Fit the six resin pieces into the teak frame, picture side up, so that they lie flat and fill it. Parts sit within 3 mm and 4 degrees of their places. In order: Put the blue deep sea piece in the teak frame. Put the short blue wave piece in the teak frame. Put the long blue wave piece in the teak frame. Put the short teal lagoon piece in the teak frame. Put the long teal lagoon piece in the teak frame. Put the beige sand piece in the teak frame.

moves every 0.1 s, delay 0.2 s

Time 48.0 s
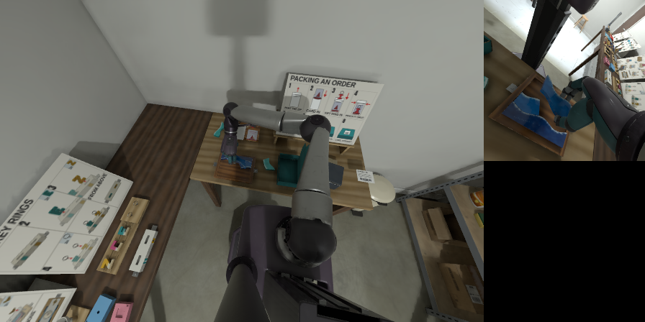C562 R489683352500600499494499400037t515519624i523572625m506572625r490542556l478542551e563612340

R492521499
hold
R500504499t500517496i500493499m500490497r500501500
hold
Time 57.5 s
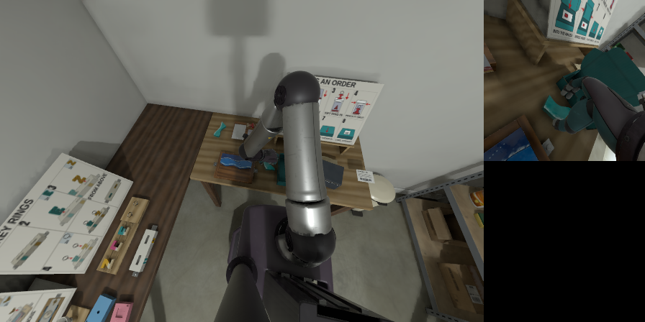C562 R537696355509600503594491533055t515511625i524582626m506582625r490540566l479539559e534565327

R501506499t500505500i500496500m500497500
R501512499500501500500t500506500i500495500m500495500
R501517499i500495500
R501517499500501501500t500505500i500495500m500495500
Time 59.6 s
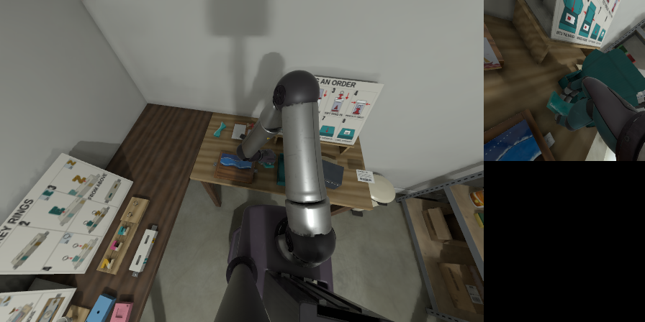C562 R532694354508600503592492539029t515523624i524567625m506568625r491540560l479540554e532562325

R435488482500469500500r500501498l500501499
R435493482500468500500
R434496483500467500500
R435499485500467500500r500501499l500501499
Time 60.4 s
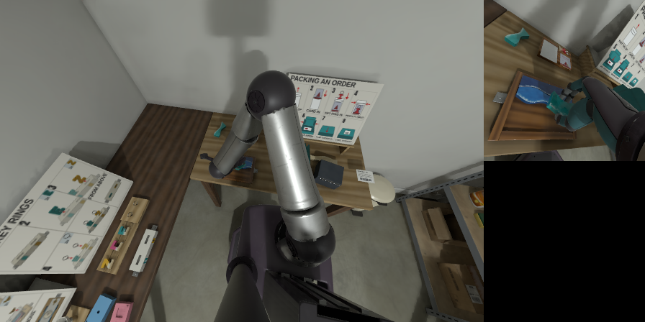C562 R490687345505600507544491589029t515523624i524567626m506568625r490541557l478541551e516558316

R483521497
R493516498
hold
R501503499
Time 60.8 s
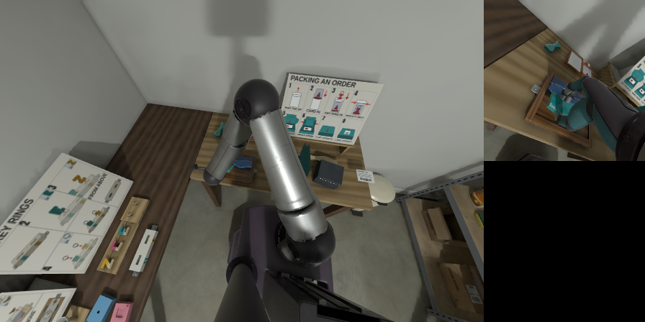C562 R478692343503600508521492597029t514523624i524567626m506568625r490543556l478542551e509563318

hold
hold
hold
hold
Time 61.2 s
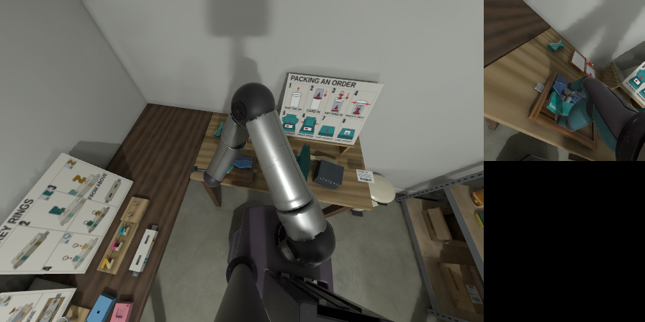C562 R477695343503600508520492598029t514523624i524566626m506568625r490543556l478542551e508565319

hold
R501502500502501502500
R501505500503502503500
R501509500504503503500
R501511500503503502500
R501512500503503501500
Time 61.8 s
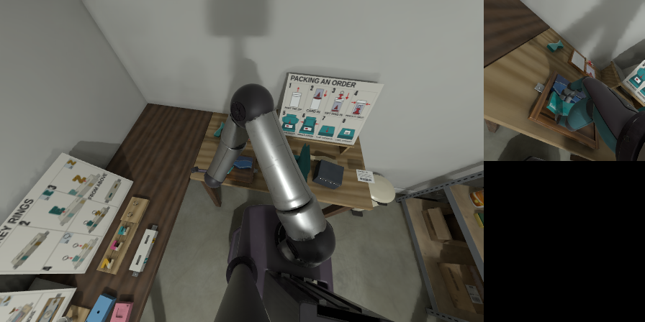C562 R477696343501600510522490597029t514523624i524566626m506568625r490543556l478542551e508566319

R501511499
R501508498
hold
hold
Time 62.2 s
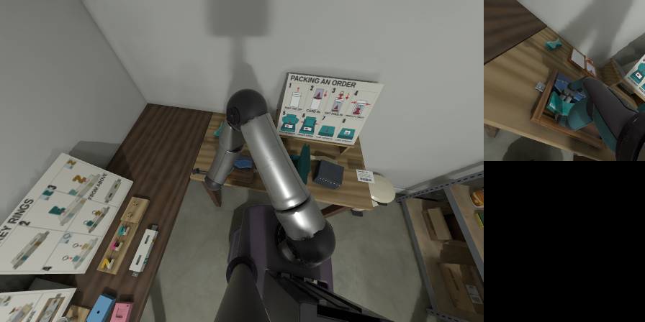C562 R477700343500599513525488596029t514523624i524567626m506568625r490543556l478542551e505571320

R500502498
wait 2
R500501497t501508499i499495499m500495499
R500501496t501500500i500500501m500499500
Rt500498500i500502500m500502500
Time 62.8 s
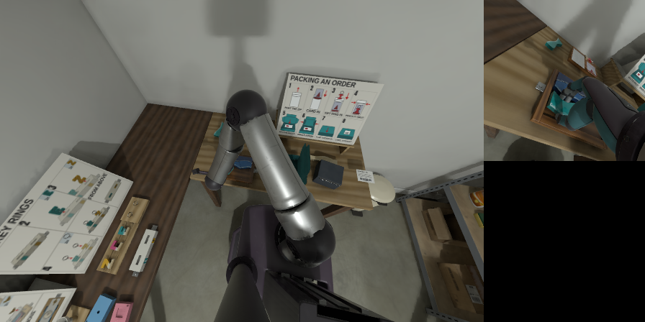C562 R477700344500599513525488596029t514524624i524567626m506569625r490543556l478542551e505571321

R500499496t500495500i500503499m500503499
R500496495504500497500t500494500i500503499m500503499
R500494495508500494500t500493500
R503494493510497494500t500492501
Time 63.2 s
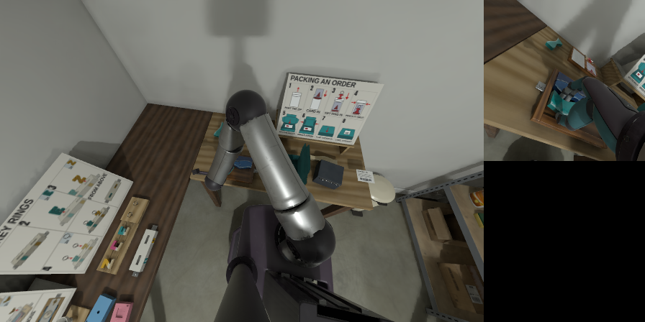C562 R477700343500599513525488596033t515525624i524572626m507573626r490543556l478542551e505571321

R507496494509495496500t500492501
R508498500506495499500t499492501
R506500508
R504502514t498495500
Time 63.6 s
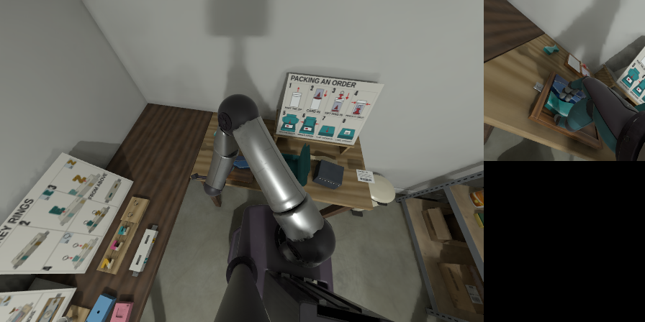C562 R478698342505597523521477595039t516520624i524573626m507574625r490543556l478542551e500572318

R504503517
R504504514t498502500
R503504510t498505500
Rt500505500i500501500
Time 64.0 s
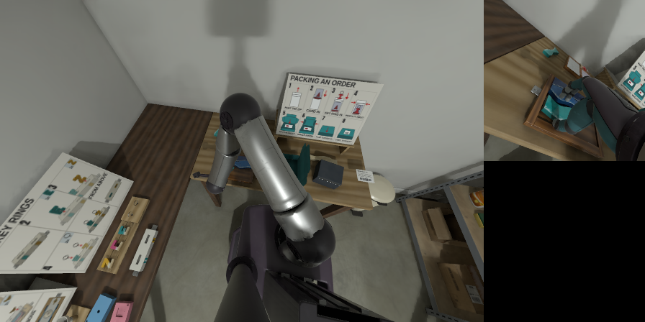C562 R479698346504597524519476595048t515511624i524573626m507574625r490543556l478542551e501572319

Rt501504500
hold
Rt501503500
hold
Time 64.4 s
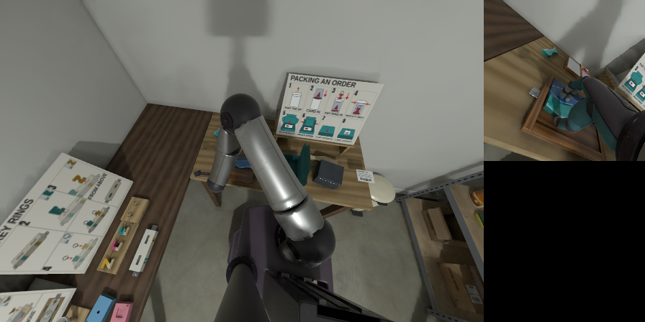C562 R480699348504597524519475595042t514517624i524574626m507574625r490543556l478542551e501573320

hold
R500493500
R500486500t500503499
R500476504499498500500
R500470510498495500500
R497468526497488500500
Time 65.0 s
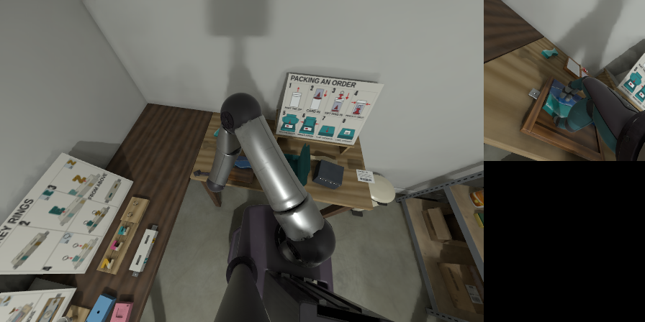C562 R479698348504597524519475595042t515517625i524574626m507574625r490543556l478542551e502571319

R494471542495482500500t499502500
R492477556494475500500i500501500r500498502l500499501
R491482563493471500500t500500501r500499504l500499503
R491488566494468500500i500500499m500499500r500498507l500499503
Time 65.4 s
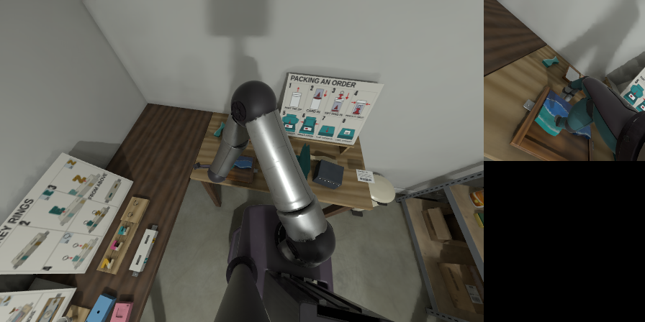C562 R479689353502597522512478597039t515520624i524574626m507574625r490543556l478542551e510562317

R490491567494467499500l501499506
R490495567495467499500i500499500l500500504
R490498567495466498500r500500502
R491501566496466498500r500500502l500500502
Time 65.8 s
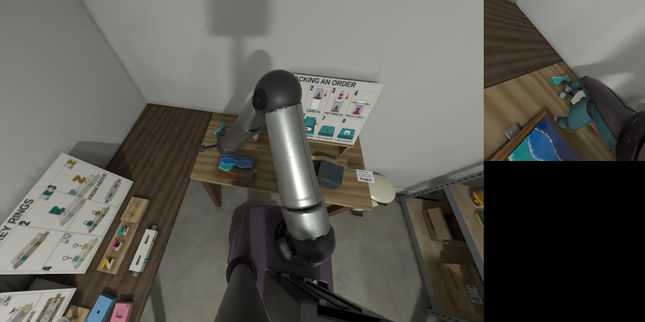C562 R475684374497599514480485597039t515520624i524574625m507574625r490541561l478540554e521559320

R491504565496466497500
R490508563496466497500r500500502
R490514560496467496500
R491522550496472496500l501499501
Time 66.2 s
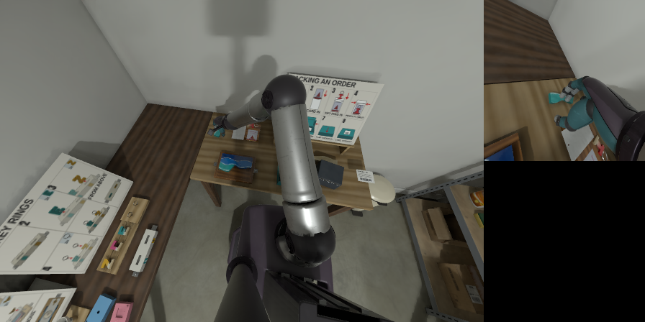C562 R470684398496600506440493580038t515520625i524574626m507574625r490541565l478540558e527568328

R493530538497478497500
R496530522499486498500
R498525510
R500515503
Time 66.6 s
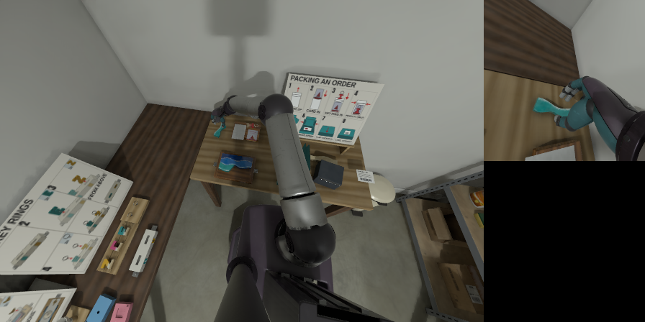C562 R467689414499600501419499558038t515520625i524574626m507574625r490541566l479539559e526590337

hold
R500502499500500500500
hold
hold
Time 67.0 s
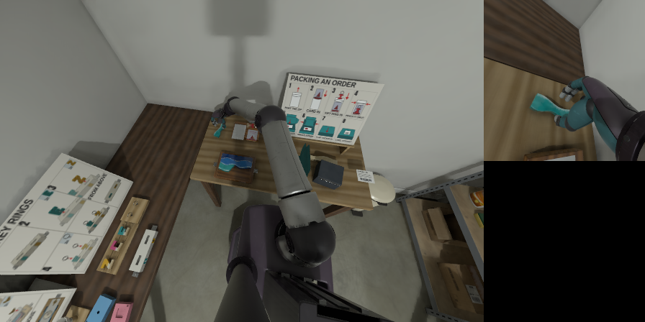C562 R467697419501600500414501550038t515520625i524574626m507574625r490541566l479539560e525600339

hold
R501504498t500505500i500494500m500495500
R502510498500500501500t500506500
R502514498i500494500m500495500
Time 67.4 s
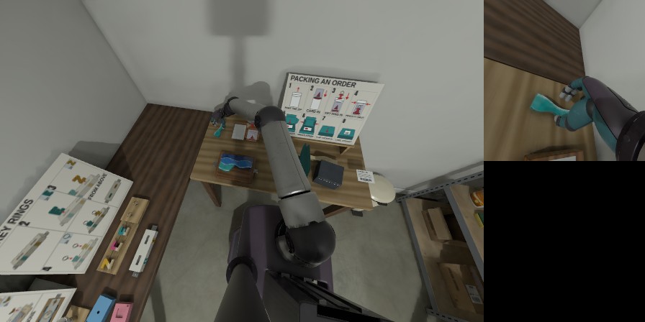C562 R467697419501600500414501550038t515520625i524574626m507574625r490541566l479539560e525600339

R502515499t500505500i500494500m500495500
R501512499t500505500i500494500m500495500
R501510499t500505500i500494500m500495500
Rt500505500i500494500m500495500
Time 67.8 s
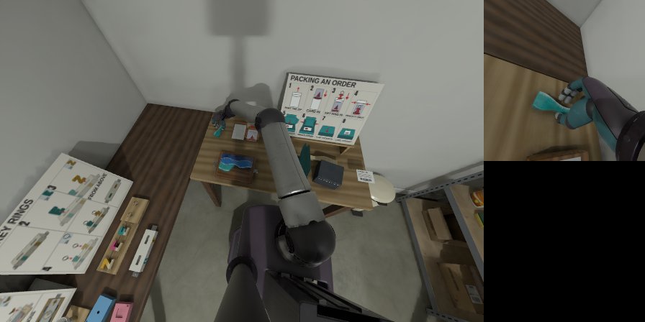C562 R467701419500600500414500550026t515526625i524567626m506568625r490541566l479539560e525603339

Rt500505500i500494500m500495500
Rt500500499i500499500m500495500
Rt500500499m500495500
Rt501509498i499494498m500498499l500500499
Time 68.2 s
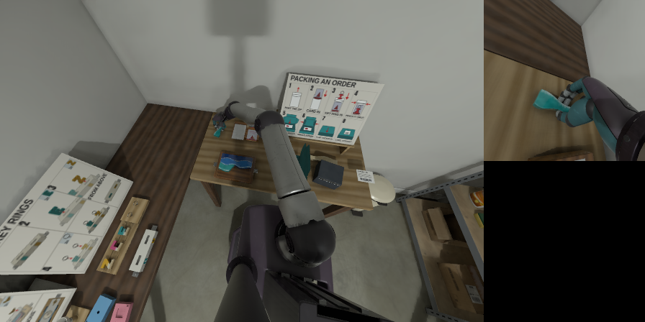C562 R467704419500600500414500550016t515530625i524561626m506561625r490541566l479539560e525606340

Rt501517496i498491497m499496497r500500497l500500498
R501496498t502522493i498489496m499494496l501500497
R500490498t502520494
R500479498m500492497r500500497l501500497
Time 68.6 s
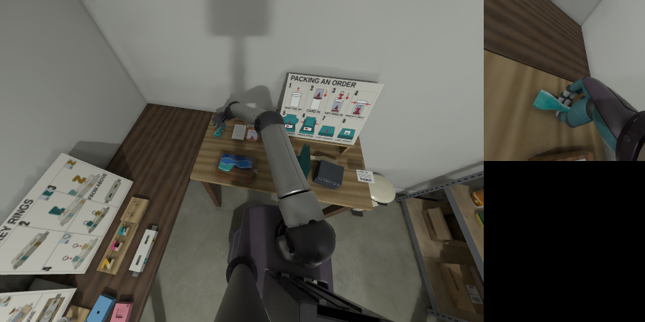C562 R467704419500600500414500550014t515530625i524559626m507560625r490541565l479539559e525606340

R501466496501498500500e500472496
R504459487500492500500r499500497l500500498
R508458474500483500500r499500497l500500498
R512464461500475500500
